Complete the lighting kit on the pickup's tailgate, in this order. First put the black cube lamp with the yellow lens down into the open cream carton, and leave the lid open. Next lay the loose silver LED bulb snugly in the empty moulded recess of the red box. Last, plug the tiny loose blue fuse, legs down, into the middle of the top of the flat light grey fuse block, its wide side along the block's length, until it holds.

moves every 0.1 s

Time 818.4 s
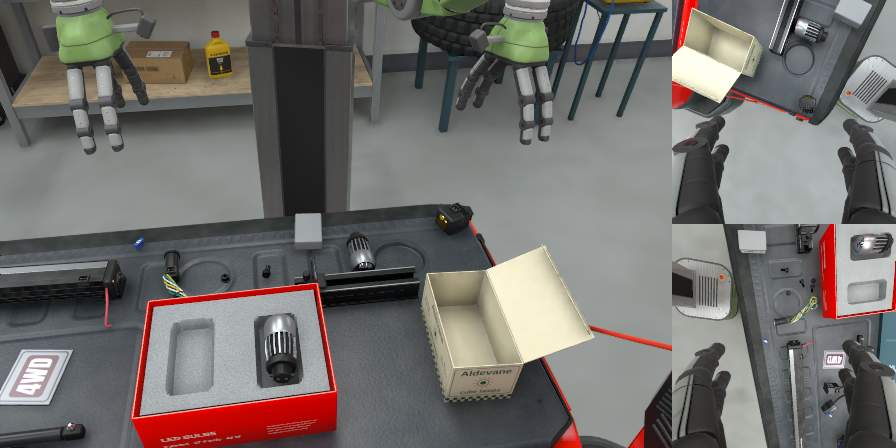C541 R422599420510599492506491401126t518426647i518574647m482574647r482426647e420563498 L565607439495599485453511588126t518574647i518426647m482426647r482574647e538582510

R499499502 L499499501
R499501502 L499501501
R500506501e500507498 L499506502e500507499
R500513501e500514498 L499512502e500514499
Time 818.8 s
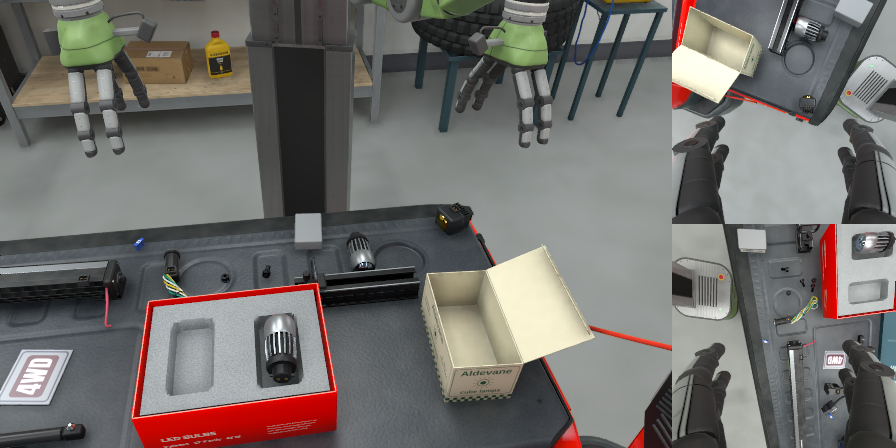C541 R422601420509599492506491401126t518426647i518574647m482574647r482426647e420564498 L565609439495599485453511588126t518574647i518426647m482426647r482574647e538583510

R499519501e500519499 L500519501e500520499
R499524501e500523499 L500523501e500524499
R499525501e500525499 L499525501e500525499
R500524502e500524499 L499524501e500525499
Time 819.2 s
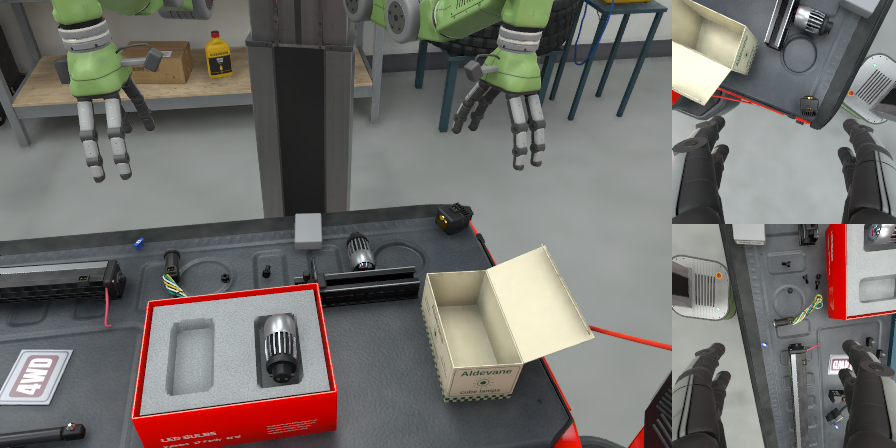C541 R422612420509599492506491401126t518426647i518574647m482574647r482426647e420574498 L565620439495599485453511588126t518574647i518426647m482426647r482574647e538593510

R500522502e500523499 L499522501e500524499
R499521502e500523499 L500520502e500522499
R499520502e500522498 L499520502e500521499
R499521501e500522499 L499521501e500522499
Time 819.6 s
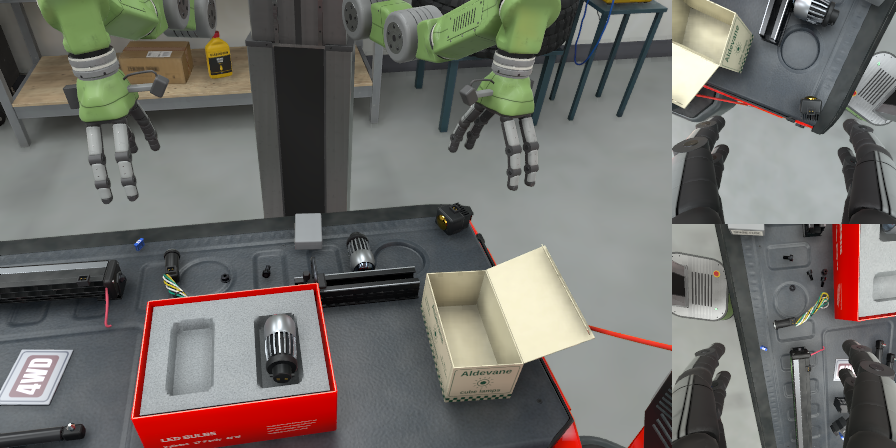C541 R422620420509599492506491401126t518426647i518574647m482574647r482426647e420584498 L565628439495599485453511588126t518574647i518426647m482426647r482574647e538602510

R500522501e500522499 L499522501e500523498
R500522501e500522499 L500521501e500523499
R499521501e500522499 L500520501e500522499
R499520502e500521499 L500520501e500521499
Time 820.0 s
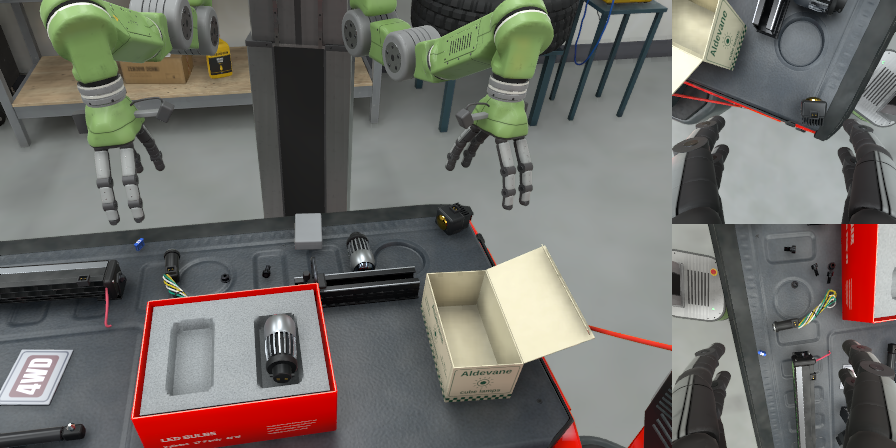C541 R422631420509599492506491401126t518426647i518574647m482574647r482426647e420593498 L565639439495599485453511588126t518574647i518426647m482426647r482574647e538612510

R499518502e500520499 L499518502e500520499
R500514501e500516498 L499514502e501517498
R500508501e499511497 L499508501e501511498
Re500504499 Le500503499
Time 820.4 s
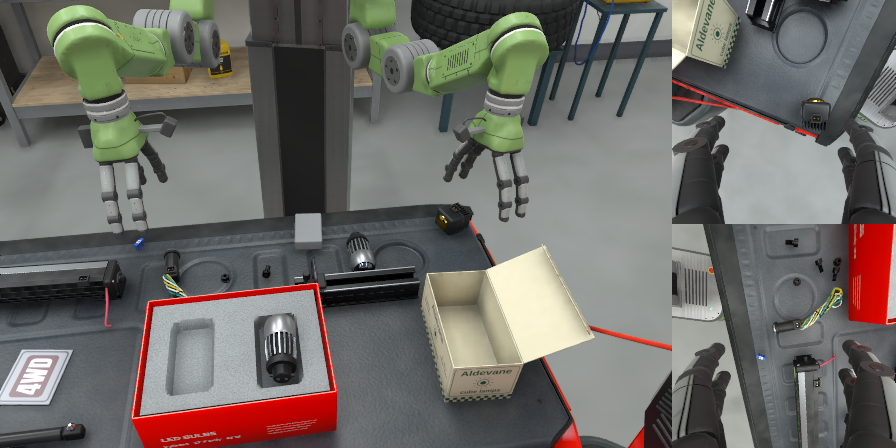C541 R422636420509599492506491401126t518426647i518574647m482574647r482426647e420600498 L565645439495599485453511588126t518574647i518426647m482426647r482574647e538619510

Re499501499 Le500500499
hold
hold
R499500501
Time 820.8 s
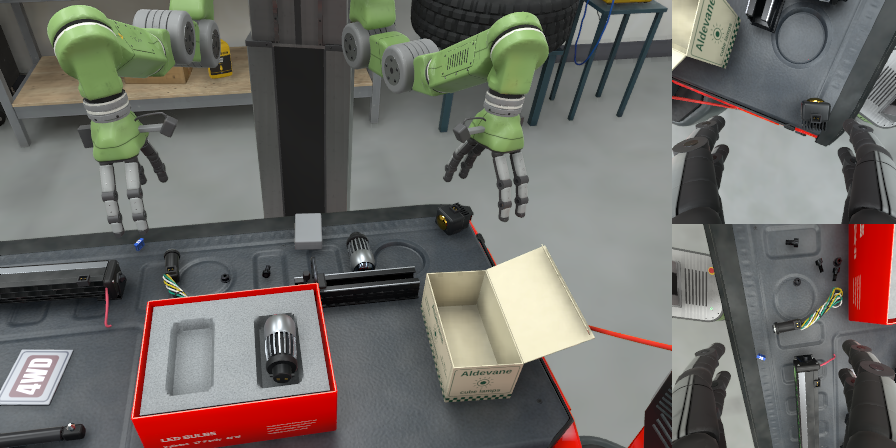C541 R422636420509599492506491401126t518426647i518574647m482574647r482426647e420600498 L565644439495599485453511588126t518574647i518426647m482426647r482574647e538619510

L499500502498500499500t500495500i500505500m500505500r500495500
L497500504494500497500t500489500i500511500m500511500r500489500
L494501509490500495500t500488500i500512500m500512500r500488500
L489501515488500493500t500490500i500511500m500511500r500489500
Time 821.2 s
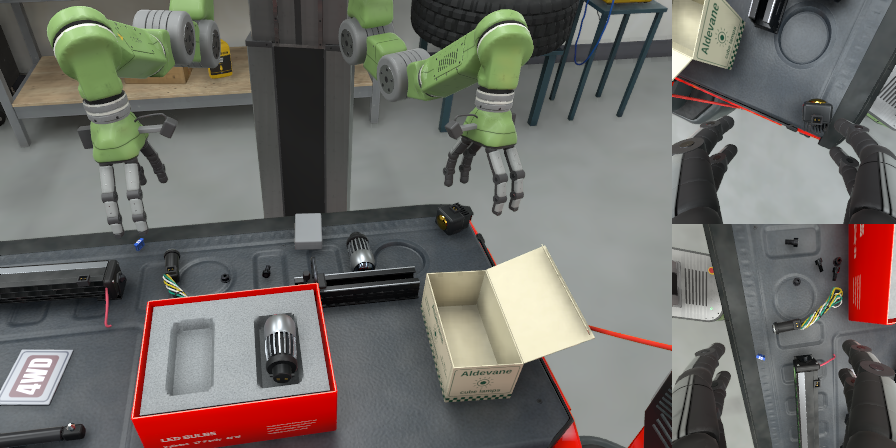C541 R422636420509599492506491401126t518426647i518574647m482574647r482426647e420600498 L563645441500597474454523586109t518562647i518437647m482437647r482562647e536625514

L484504521490500493500t500493500i500511500m500511500r500489500e482526532
L480507526495500495500t500495500i500511500m500511500r500489500
L482510523500500497500t500495500i500511500m500511500r500489500
L490511512503500498500t500494500i500511500m500511500r500489500
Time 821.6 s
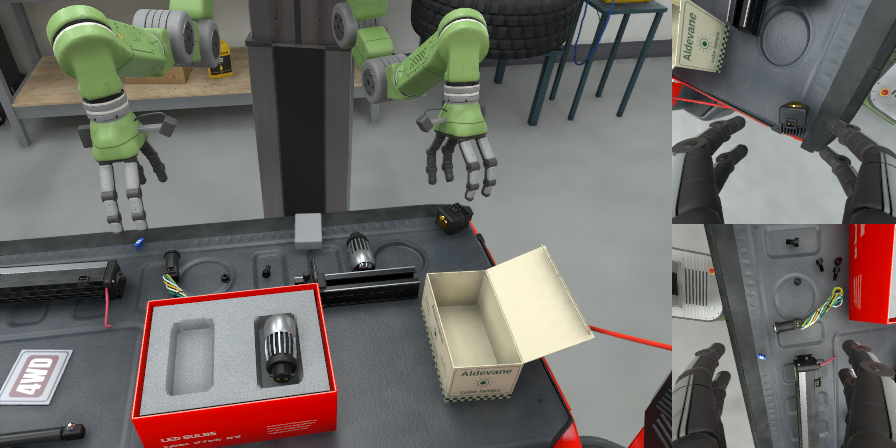C541 R422636420510599492506491401126t518426647i518574647m482574647r482426647e420600498 L556649450507595469456531584089t518555647i518450647m482450647r482550647e528634527

L496510504t500493500i500511500m500511500r500489500
L499505501502500500500t500492500i500504500m500504500r500496500
Lt500491500i500504500m500504500r500496500
L500499501t500491500
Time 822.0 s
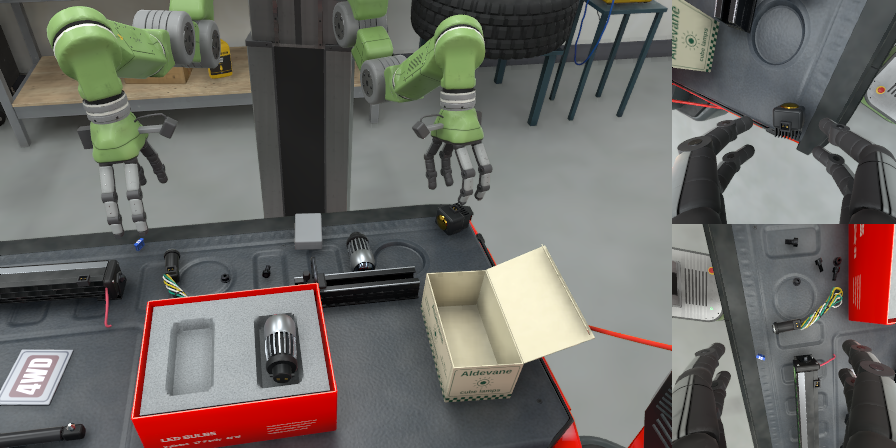C541 R422636420509599492506491401126t518426647i518574647m482574647r482426647e420600498 L555651450508595471456529585071t518545647i518458647m482458647r482542647e527635528

Lt500496500i500513499m500513499r500487499
Lt500502500i500501500m500501500r500499500
Lt500499500i500499500m500499500r500501500
hold
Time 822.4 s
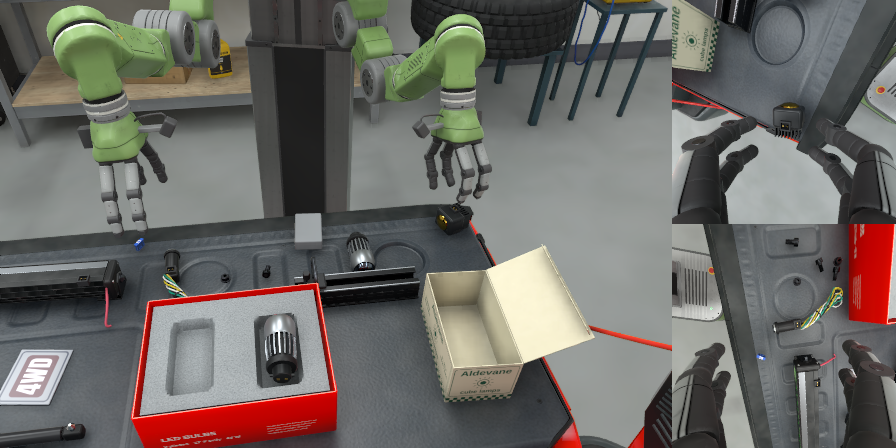C541 R422636420510599492506491401126t518426647i518574647m482574647r482426647e420600498 L556651450508595471456529585066t518543647i518461647m482461647r482539647e527635527

hold
hold
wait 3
L499499502
hold
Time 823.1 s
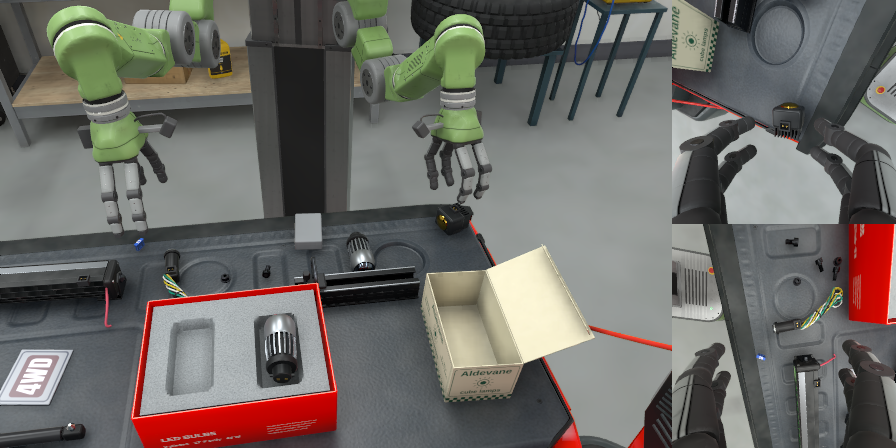C541 R422636420509599492506491401126t518426647i518574647m482574647r482426647e420600498 L555651450508595471456529585065t518541647i518460647m482460647r482540647e527635528

hold
hold
L501505500500501501500
L501512499
L501518498
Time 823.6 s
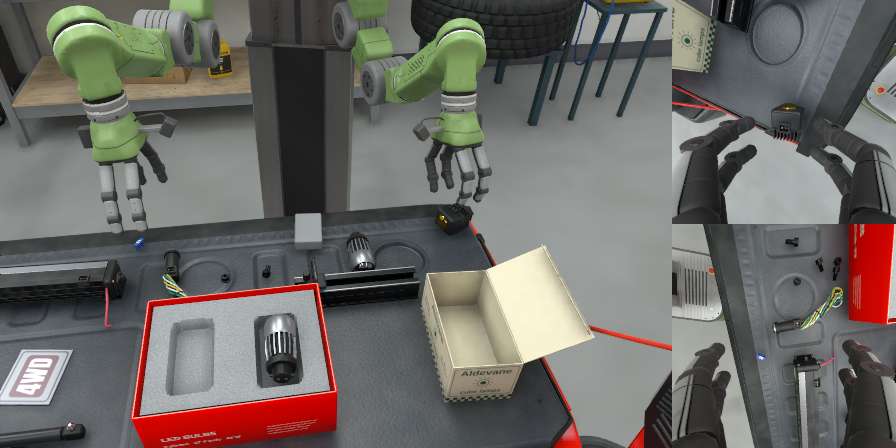C541 R422636420510599492506491401126t518426647i518574647m482574647r482426647e420600498 L556652450507595471457529585065t518541647i518460647m482460647r482540647e528636528

L501521498500501500500
L501520498
L501517499t500497500i500503500m500503500r500497500
L500512499t500497499i500505499m500505499r500495499
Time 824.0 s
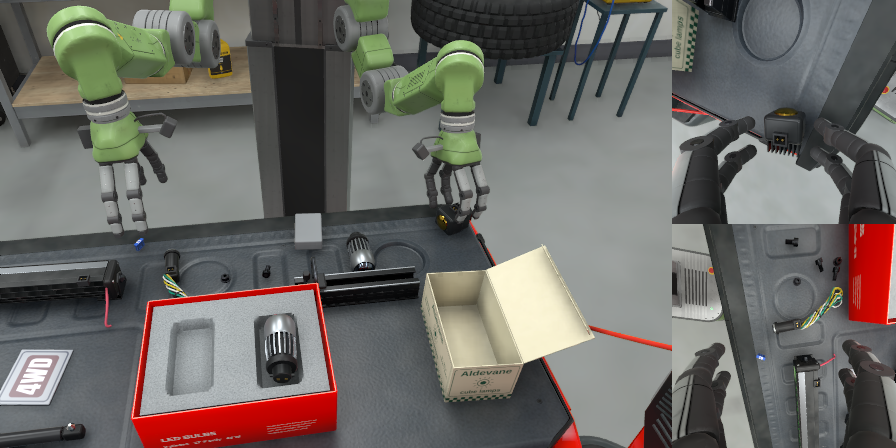C541 R422636420509599492506491401126t518426647i518574647m482574647r482426647e420600498 L556662449506596471458529586065t518541647i518460647m482460647r482540647e527642528

L500508500t500488498i500518497m500518497r500482497
L500504500t500498500i500503500m500503500r500497500
L500501501i500497501m500497501r500503501
hold
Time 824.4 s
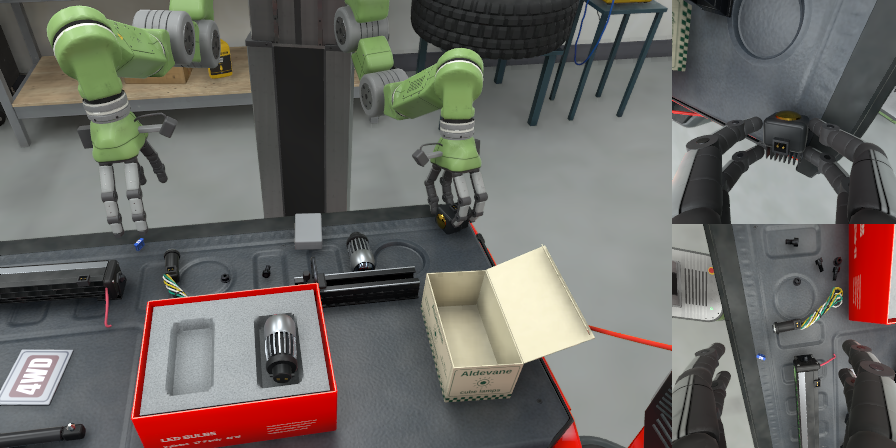C541 R422636420509599492506491401126t518426647i518574647m482574647r482426647e420600498 L556664448506595471458529586053t518536646i518467646m482467646r482533646e527643528

Lt500497500i500503500m500503500r500497500
Lt500491500i500511500m500512500r500488500
Lt500488500i500512500
Li500508500m500512500r500488500
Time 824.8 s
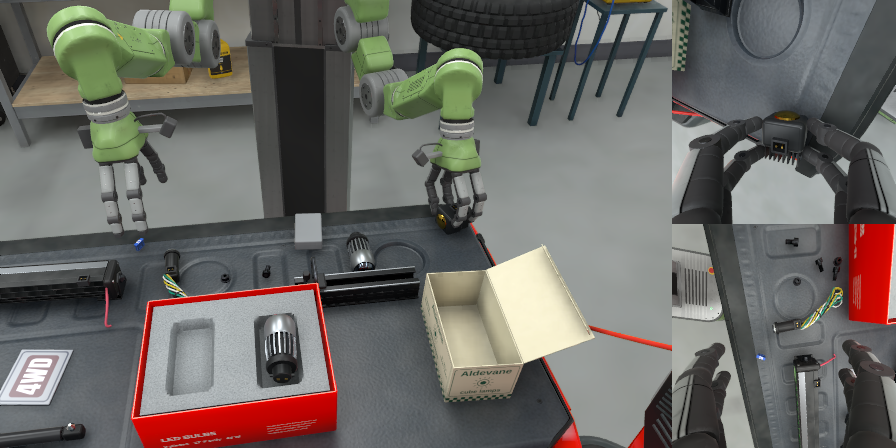C541 R422636420509599492506491401126t518426647i518574647m482574647r482426647e420600498 L556664448506595471458529586047t518532647i518469647m482472647r482528647e527643528

Lt500494498i500510498m500508498r500492498
Lt500481493i500531489m500528489r500474490
Lt500468486i500547477m500544477r500458478
Lt500464484i500550473m500547473r500454473
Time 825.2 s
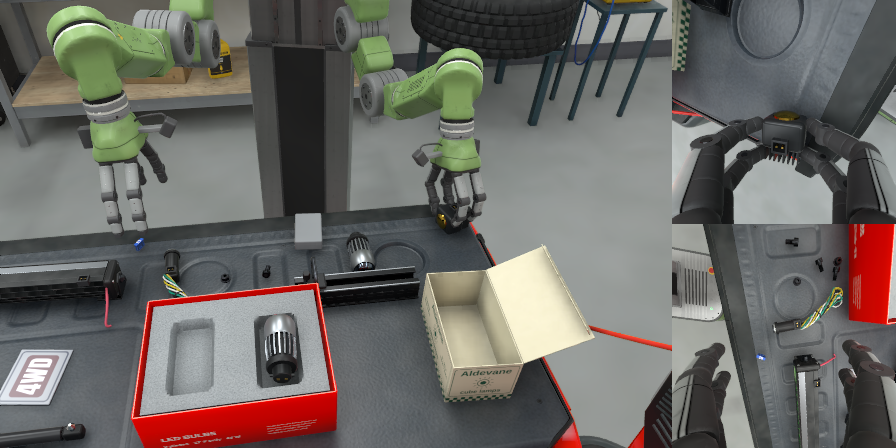C541 R422636420509599492506491401126t518426647i518574647m482574647r482426647e420600498 L556664448506596471458529586043t518530646i518470646m482474646r482526647e527643528

hold
Li500548475m500545475
hold
hold
L500492500
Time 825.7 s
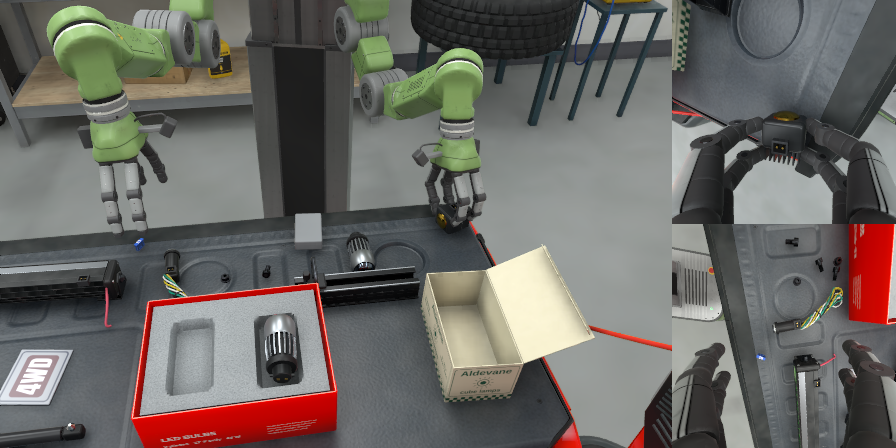C541 R422636420509599492506491401126t518426647i518574647m482574647r482426647e420600498 L556664448506596471457529586043t518529646i518471646m482475646r482525646e527643528

L500484498
L498475487500502500500
L496469475500504500500
L495468465500506500500
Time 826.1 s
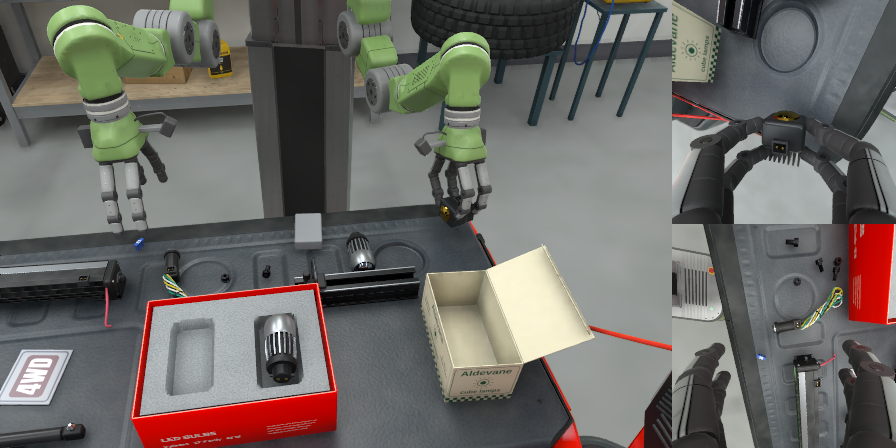C541 R422636420509599492506491401126t518426647i518574647m482574647r482426647e420600498 L556655443505596471460528587043t518529646i518471646m482475646r482525646e529637521

L495471458500507500500
L495474454500507500500
L494476453499507500500e507475457
L494478453499507500500e505476458
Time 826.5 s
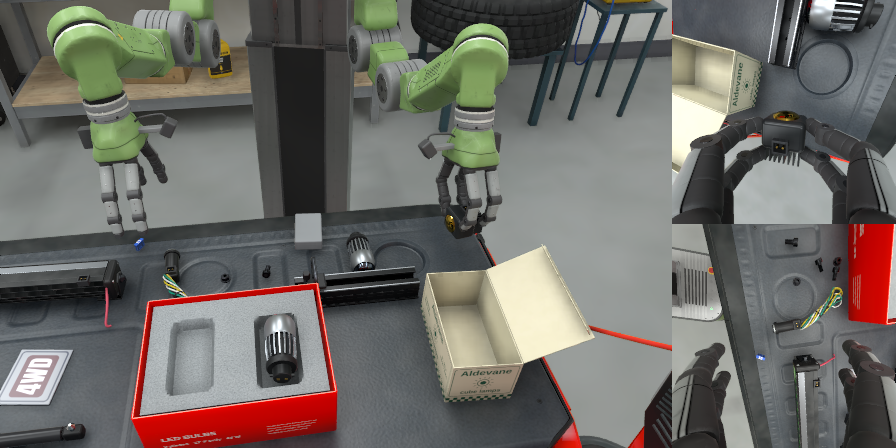C541 R422636420509599492506491401126t518426647i518574647m482574647r482426647e420600498 L553643420502596472470527591043t518529646i518471646m482475646r482525646e533626503

L494480453498507500500e505477458
L494482451498507500500e504476459
L493484450498507500500
L493487449498507500500
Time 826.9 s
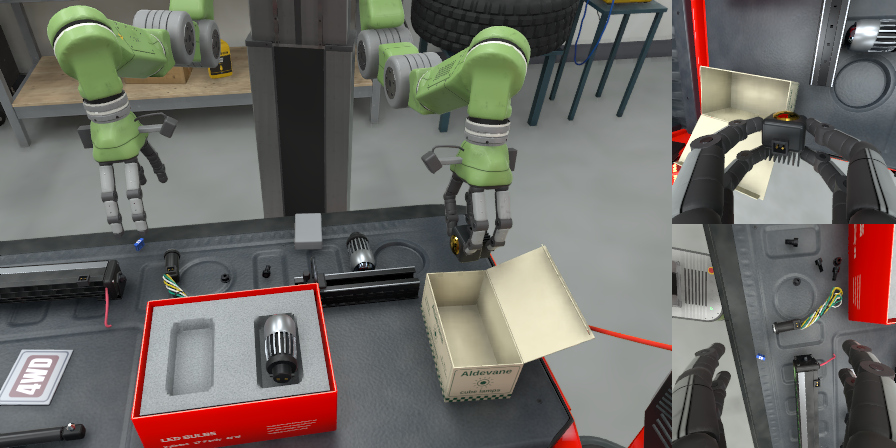C541 R422636420509599492506491401126t518426647i518574647m482574647r482426647e420600498 L552637401499596472478527594043t518529646i518471646m482475646r482525646e536614485

L494490449498507499500
L494496452498506499500
L494501458498506500500
L496507472
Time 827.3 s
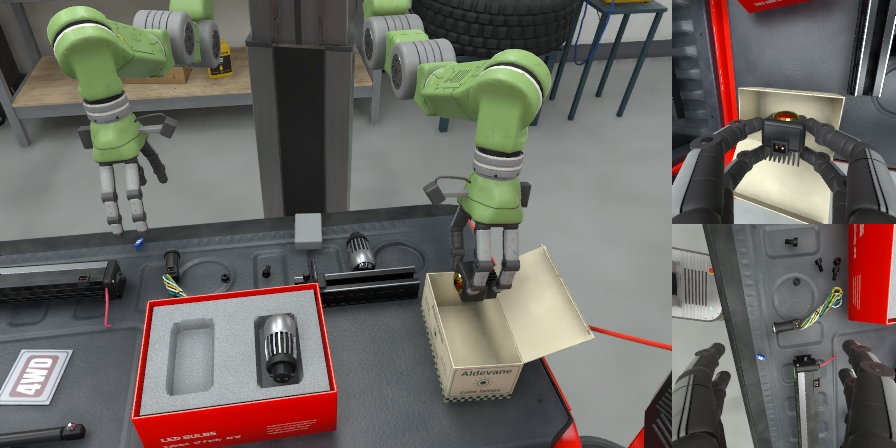C541 R422636420509599492506491401126t518426647i518574647m482574647r482426647e420600498 L549636380497596472488527595043t518529646i518471646m482475646r482525646e536601470

L498509486498502500500
L499507496
hold
hold
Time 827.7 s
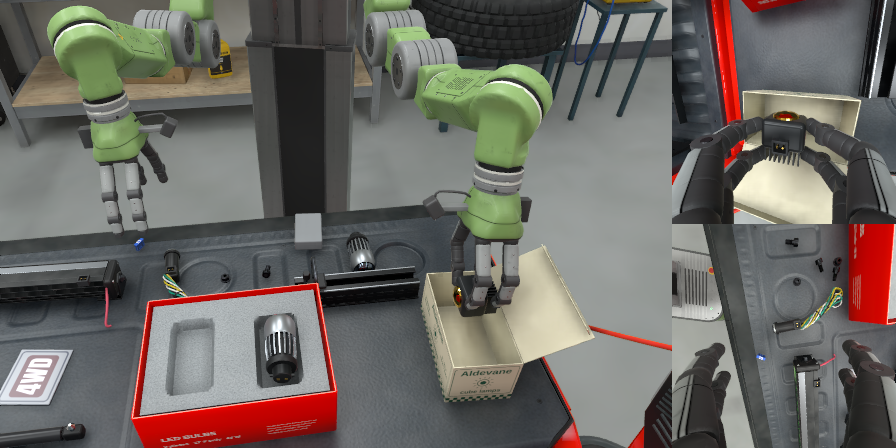C541 R422636420509599492506491401126t518426647i518574647m482574647r482426647e420600498 L549639376496596471490528595043t518529646i518471646m482475646r482525646e536600468

hold
L499505501499500500500
L499513500
L499522499499499500500
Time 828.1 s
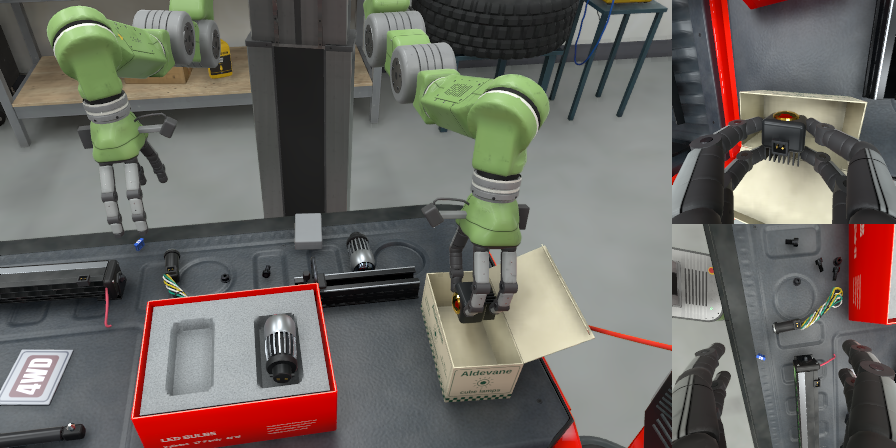C541 R422636420509599492506491401126t518426647i518574647m482574647r482426647e420600498 L549642376496595470489529595043t518529646i518471646m482475646r482525646e536602468

L499528499
L499532500
L499530499
L499527500
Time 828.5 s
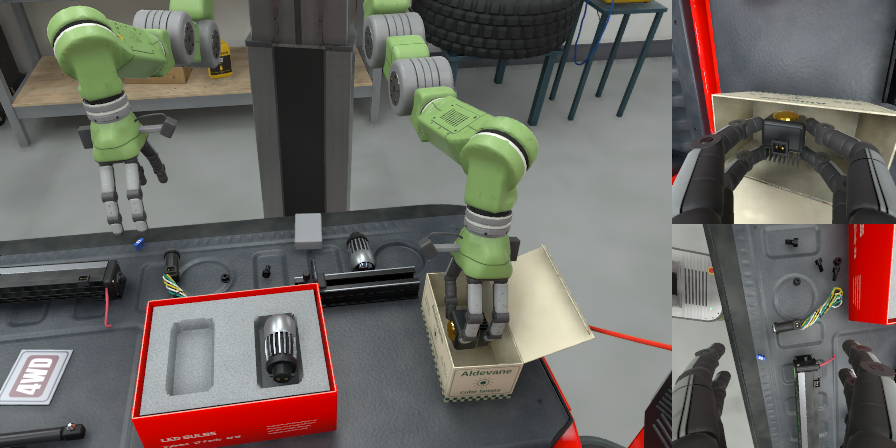C541 R422636420509599492506491401126t518426647i518574647m482574647r482426647e420600498 L549656374496595470489529595043t518529646i518471646m482475646r482525646e536609468

L498522500
L499515501
L499509501t500473490i500538484m500536484r500463483
L500504502t500490498i500514497m500513497r500486496
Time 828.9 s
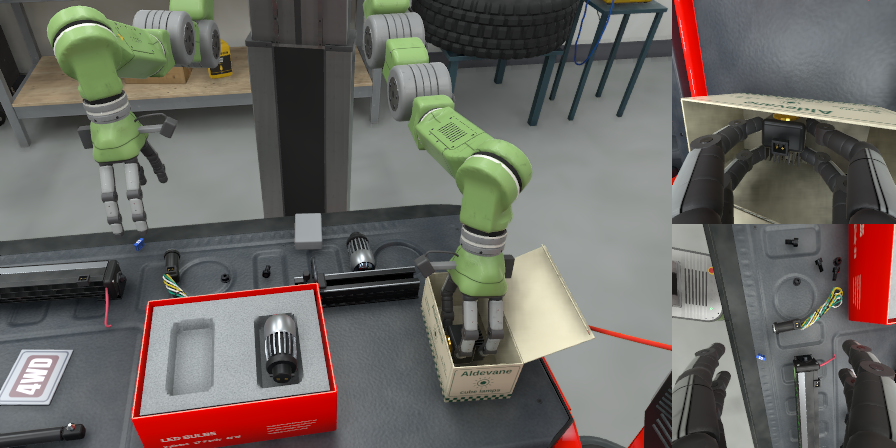C541 R422636420509599492506491401126t518426647i518574647m482574647r482426647e420600498 L549663374496595470489530595043t518530646i518471646m482475646r482526646e536611469

Lt500501500i500500501m500500501r500501500
Lt500501500i500499500m500499500
Lt500502500i500499500m500499500r500501500
Lt500502500i500499499m500499499r500501500
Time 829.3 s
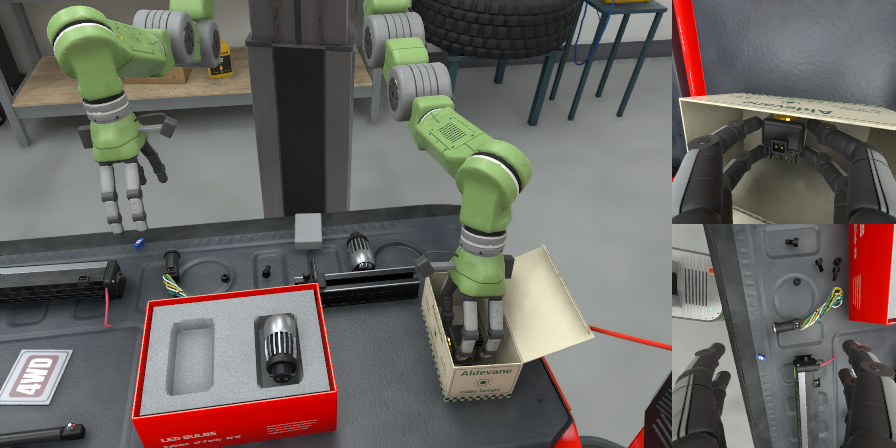C541 R422636420509599492506491401126t518426647i518574647m482574647r482426647e420600498 L549663374496595470489530595049t518532647i518468647m482472647r482528647e536612469

Lt500505500i500496500m500494500r500507500
Lt500509500i500491500m500488500r500513500
Lt500507500i500492500
Lt500503500i500496500m500493500r500506500
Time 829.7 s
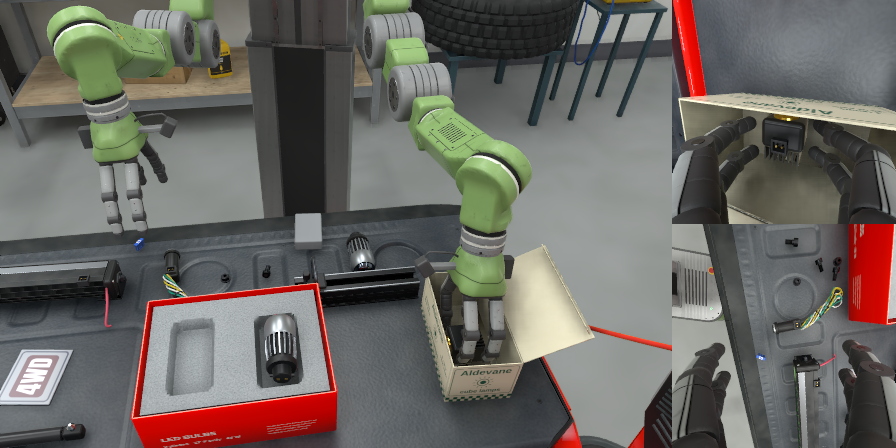C541 R422636420509599492506491401126t518426647i518574647m482574647r482426647e420600498 L549663374496595470489530595063t518540647i518461647m482463647r482538647e536612469

Lm500498500
Lt500499500
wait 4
L499498502
hold
hold
hold
